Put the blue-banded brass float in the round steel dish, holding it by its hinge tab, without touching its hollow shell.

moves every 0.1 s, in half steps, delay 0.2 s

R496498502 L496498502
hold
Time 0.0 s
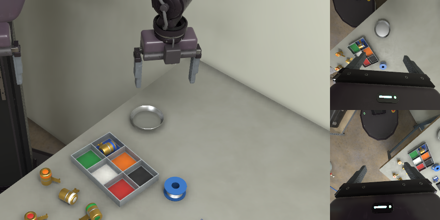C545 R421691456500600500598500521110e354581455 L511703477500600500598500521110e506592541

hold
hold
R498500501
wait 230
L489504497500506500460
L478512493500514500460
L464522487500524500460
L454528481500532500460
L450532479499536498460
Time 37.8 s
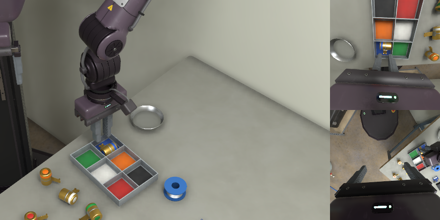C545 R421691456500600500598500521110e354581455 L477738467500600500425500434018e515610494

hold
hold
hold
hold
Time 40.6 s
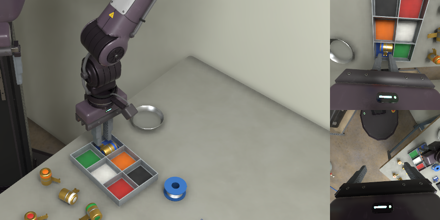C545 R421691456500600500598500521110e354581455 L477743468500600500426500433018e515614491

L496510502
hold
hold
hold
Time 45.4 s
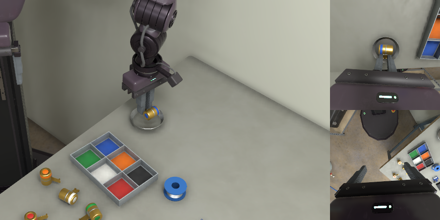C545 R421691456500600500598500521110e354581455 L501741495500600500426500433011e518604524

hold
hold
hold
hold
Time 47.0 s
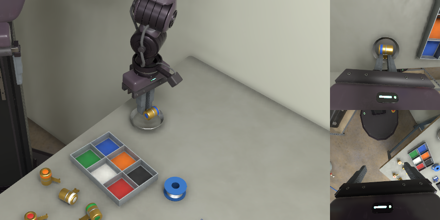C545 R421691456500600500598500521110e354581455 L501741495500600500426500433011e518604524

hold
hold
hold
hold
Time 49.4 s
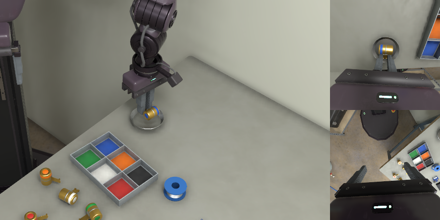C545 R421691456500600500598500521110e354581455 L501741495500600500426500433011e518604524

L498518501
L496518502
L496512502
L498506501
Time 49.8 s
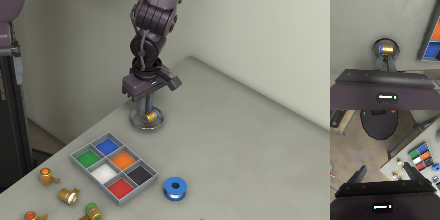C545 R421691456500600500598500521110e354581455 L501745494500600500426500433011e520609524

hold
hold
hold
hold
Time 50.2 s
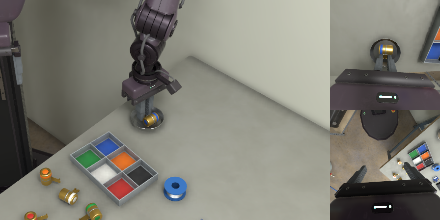C545 R421691456500600500598500521110e354581455 L501746494500600500426500433011e521610524

hold
hold
hold
hold
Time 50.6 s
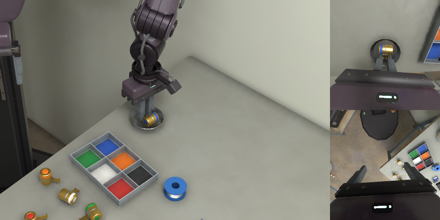C545 R421691456500600500598500521110e354581455 L501746494500600500426500433011e521610524

hold
L498498501500500500510
L498500501500500500508
hold
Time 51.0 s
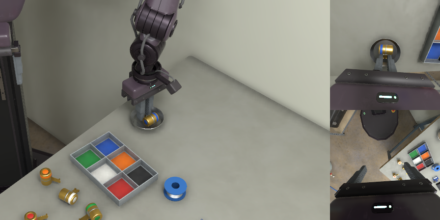C545 R421691456500600500598500521110e354581455 L501746494500600500426500433011e521610524

hold
hold
hold
L497492504
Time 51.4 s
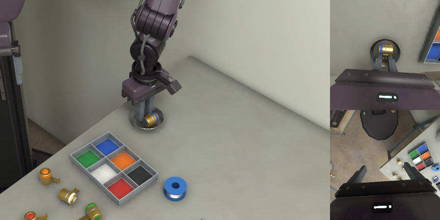C545 R421691456500600500598500521110e354581455 L501747494500600500426500433019e521611524

L497482504
L495466503
L495446503
L502430495
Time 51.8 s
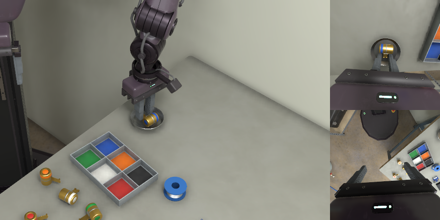C545 R421691456500600500598500521110e354581455 L500744495500600500426500433019e519606524

L515420476
L522426461e466458529
L528442451e485484524
L527462461e495496507
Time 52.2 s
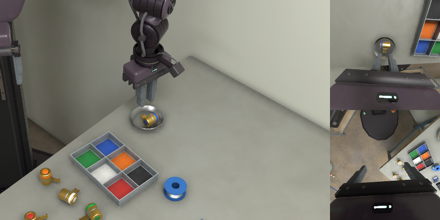C545 R421691456500600500598500521110e354581455 L502728491500600500426500433019e510592528

L511484483
hold
L496498502
hold
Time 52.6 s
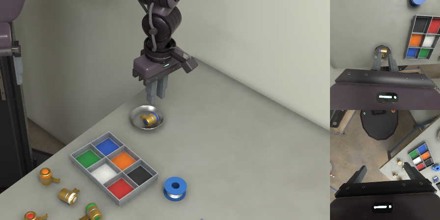C545 R422691456500600500598500521110e354581455 L507722484500600500426500433019e509592529

hold
hold
hold
hold
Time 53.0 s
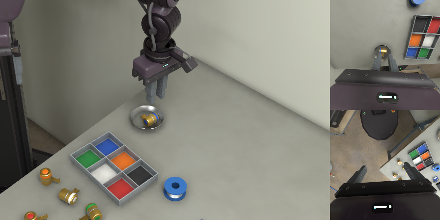C545 R421691456500600500598500521110e354581455 L507722484500600500426500433019e509592529

hold
hold
hold
hold
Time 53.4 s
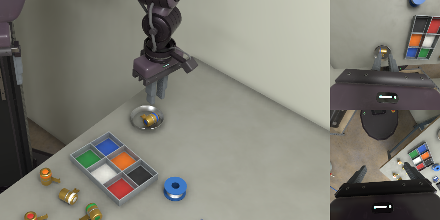C545 R421691456500600500598500521110e354581455 L507722484500600500426500433019e509592529

hold
hold
hold
hold
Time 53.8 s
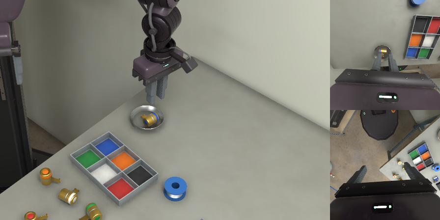C545 R421691456500600500598500521110e354581455 L507722484500600500426500433019e509592529

hold
hold
hold
hold
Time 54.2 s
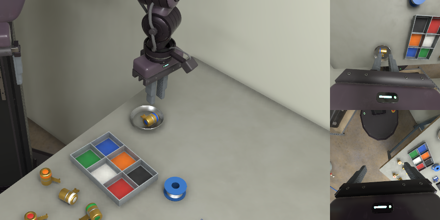C545 R421691456500600500598500521110e354581455 L507722484500600500426500433019e509592529

hold
hold
hold
hold
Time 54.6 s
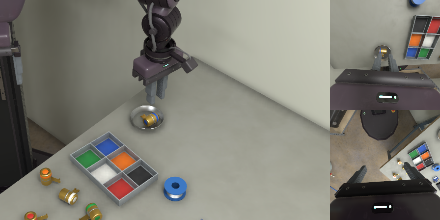C545 R421691456500600500598500521110e354581455 L507722484500600500426500433019e509592529

hold
hold
hold
hold
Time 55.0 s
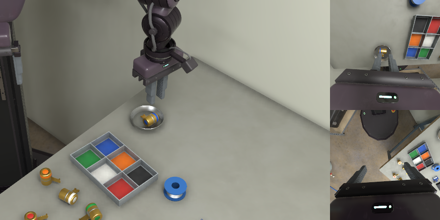C545 R421691456500600500598500521110e354581455 L507722484500600500426500433019e509592529

done
